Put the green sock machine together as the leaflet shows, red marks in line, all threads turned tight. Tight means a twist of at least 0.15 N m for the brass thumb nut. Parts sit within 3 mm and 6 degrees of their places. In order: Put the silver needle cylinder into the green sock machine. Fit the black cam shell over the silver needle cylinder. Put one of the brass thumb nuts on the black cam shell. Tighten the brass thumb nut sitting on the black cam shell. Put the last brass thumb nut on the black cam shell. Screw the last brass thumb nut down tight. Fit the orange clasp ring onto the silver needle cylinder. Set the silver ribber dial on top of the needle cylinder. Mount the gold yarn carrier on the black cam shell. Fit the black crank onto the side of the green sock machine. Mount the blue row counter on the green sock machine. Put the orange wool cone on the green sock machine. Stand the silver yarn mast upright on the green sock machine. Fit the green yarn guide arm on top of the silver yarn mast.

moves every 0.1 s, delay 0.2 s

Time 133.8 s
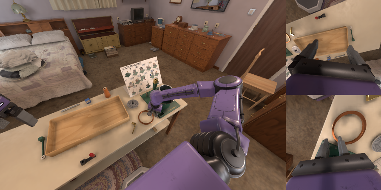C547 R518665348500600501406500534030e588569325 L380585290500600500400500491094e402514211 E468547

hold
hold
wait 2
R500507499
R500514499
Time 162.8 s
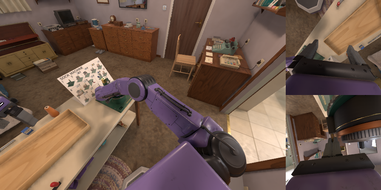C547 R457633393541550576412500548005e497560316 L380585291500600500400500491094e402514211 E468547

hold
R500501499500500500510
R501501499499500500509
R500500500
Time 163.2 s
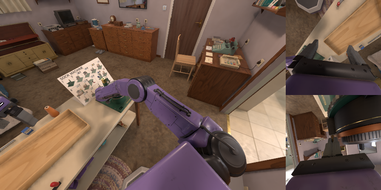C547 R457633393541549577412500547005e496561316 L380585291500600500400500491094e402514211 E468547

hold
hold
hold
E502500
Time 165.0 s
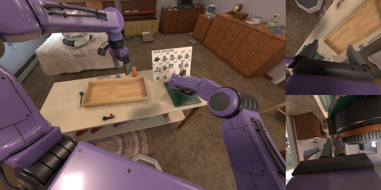C552 R596632367585550518479501598014e563559288 L468583360500600500429500570094e422512291 E518552

hold
R495496498 L494506497498494499460
R488492496 L487514493496487497460
R477485493e493485498 L474528487492475494460
R469481489499499501500e492478496 L464538482489466491483
R475475481492497504500e504467491 L459545478487459490500
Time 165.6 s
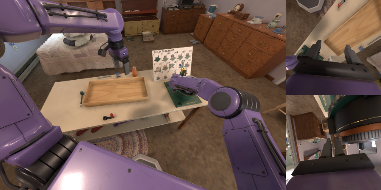C552 R595631367585550518479500598014e562558287 L467585359501600498425502566061e421512291 E518552

R486472472482493507500e517458485 L459548476486457489500
R504470462472489512500e538452476 L462548476485456489500
R514469454465484517500e553453468 L465548475484456489500
R519467451462480521500e563458460 L467548476483456489500
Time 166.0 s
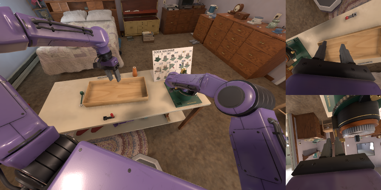C552 R587623361582554517476507597014e564548284 L455599353515598488405518527044e412515289 E518552

R517466450463476523500e566468455 L468548476483457489500
R514465452466473524500e565478452 L469548477482458488500e483512499
R511465454470470525500e562487450 L470548478482458488500e495507505
R510464458474468527500e557496449 L471548479481458487500e503506513
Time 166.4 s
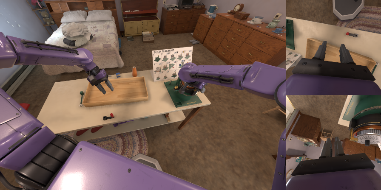C552 R591612346566575506451537579014e582533272 L442616345536592483409531472044e400521286 E518552

R509463461478466528500e552503450 L473548480481458487500e501513518
R507462465483463528500e547510452 L473549481481459486500e493523520
R505461468488462528500e541514455 L472549482481460485500e483532518
R503464473493464526500e534516461 L471550482481460483500e473543512
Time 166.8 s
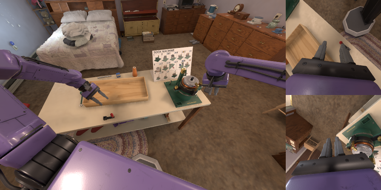C552 R595598329536593499413534537014e606531251 L431634336561579488446530421044e397526291 E518552

R503468479496468523500 L471549483481461482500
R503476485499476517500 L474545484482465482500
R502484491500484511500 L478539487484470484500
R501492495500491506500 L484529490488478488500
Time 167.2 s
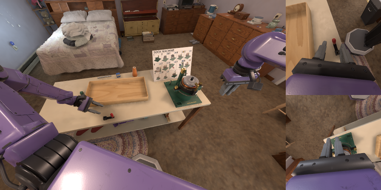C552 R596587321510599500401510499014e615535241 L423649331575566502488518402044e390538294 E518552

L489519494493486492500
L494510497496493496500
hold
L500501500500499500500
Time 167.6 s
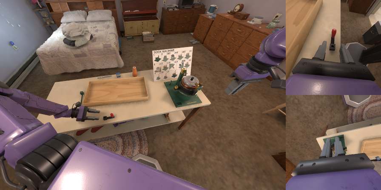C552 R596583319500600501401500484014e618537238 L417660327583554516519501402044e381552291 E518552

hold
L500499500
hold
hold
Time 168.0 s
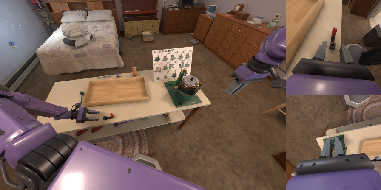C552 R596583319500600501401500484014e617537238 L416662327583553518521500402044e380553290 E518552

hold
L503504501
L505509501
L510517502
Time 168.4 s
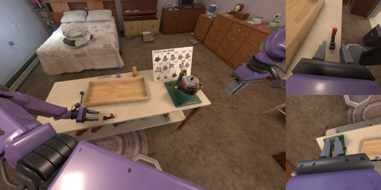C552 R596583319500600500401500484014e617537238 L416661327583553518521500402044e380553290 E518552

L513524502
L515526503
L513524503499499500500
L509518502
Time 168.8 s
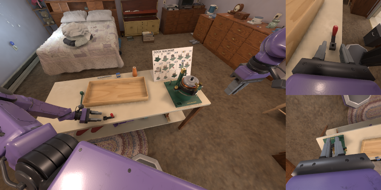C552 R596583319500600501401500484014e617537238 L419667327583553518521500402044e378558290 E518552

L506512501
L503506501
hold
hold
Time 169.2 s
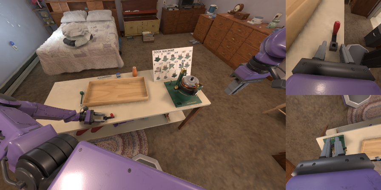C552 R596583319500600501401500484014e617537238 L423674328583553518522499402044e376566287 E518552

hold
L500500500501500500460
L500499500501500500460
L500500500500500500460
L500499500500500500490
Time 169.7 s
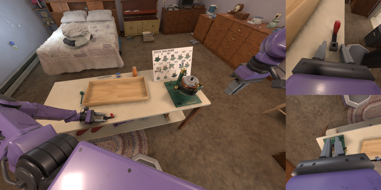C552 R596583319500600500401500484014e617537238 L423674328583553518522500402042e376567287 E518552

L500500500500500500490
L500500499500500500490
hold
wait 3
L501493500
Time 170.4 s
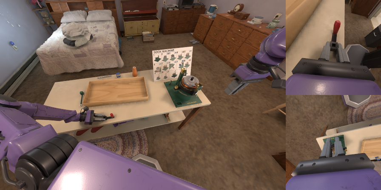C552 R596583319500600500401500484014e617537238 L423674328583553519522500402025e376567287 E518552

L502485500502503501500
L506476500508509504500
L510471500515518506500
L515470500522527509500
L517471500527533510500
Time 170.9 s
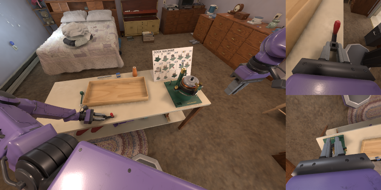C552 R596583319500600500401500484014e618537238 L423670328583554517519503402025e378562289 E518552

L518473500530537510500
L518474500530539509500
L517475500530540507500
L516475501529541506500
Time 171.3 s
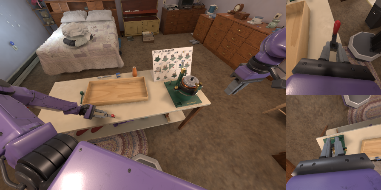C552 R596583319500600500401500484014e617537238 L429659328579561503476535409025e384547293 E518552

L514475501528541504500
L512475502527542503500
L511475502527543502500
L511475503526544500500
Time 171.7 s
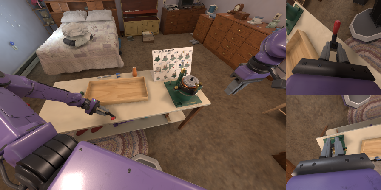C552 R596583319500600500401500484014e617537238 L434652329573568490441556442025e388541294 E518552

L510475504525544499500
L508475505523544497500
L507475506522544496500
L506475507521545495500
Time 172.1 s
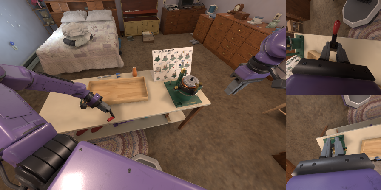C552 R596583319500600500401500484014e617537238 L438642330562575475424565505025e392534293 E518552

L506474508520546494500
L505474508519546494500
L504475509518546493500e499503502
L503475510516547491500
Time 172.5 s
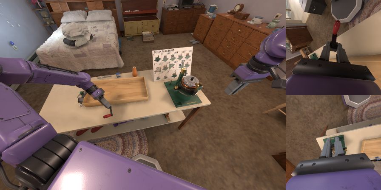C552 R596583319500600500401500484014e617537238 L440635332551579466441561553025e393533293 E518552

L502475511514547490500
L501475512513548490500
L501475514512547489500
L502475515511548489500
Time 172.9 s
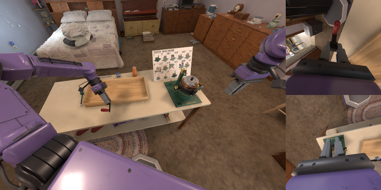C552 R596583319500600501401500484014e617537238 L441626335537582457487550585025e393534295 E518552

L501475516509548488500
L500475516507548488500
L500474518505548488500
L500474519504549487500
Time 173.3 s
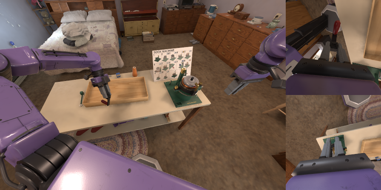C552 R596583319500600501401500484014e617537238 L442618340521585452542536583025e396535299 E518552

L500474521502549487500
L499475521501549487500
L499474523499548487500
L499475524498548487500
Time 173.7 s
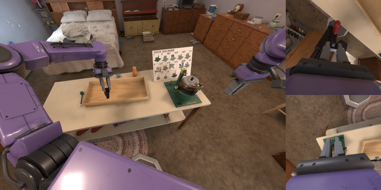C552 R596583319500600501401500484014e617537237 L441609347505586449586523546025e402536304 E518552

L500476523497545488500
L500480521496539490500
L500484516497529492500
L500489510498520495500
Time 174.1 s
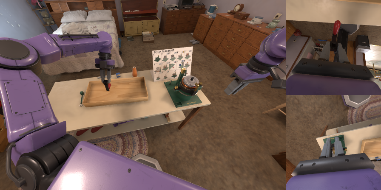C552 R596583319500600501401500484014e617537237 L441601355488585449599508491025e410536309 E518552

L500494505499511497500
hold
hold
hold
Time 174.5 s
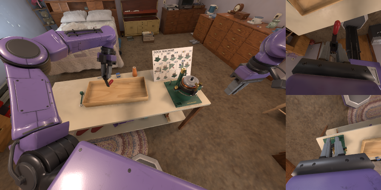C552 R596583319500600500401500484014e617537237 L441596359480585451593500463025e414537312 E518552

hold
B503500495
B508500486
B515500475
R503502501 B522499465
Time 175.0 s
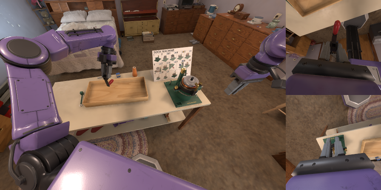C552 R596583319500600501401500484014e618537238 L441596359480585451593500462025e415537312 E518552

B528499456
L503500502 B533499447
R502500500 B537498440
R501499499500501500500 B541497431
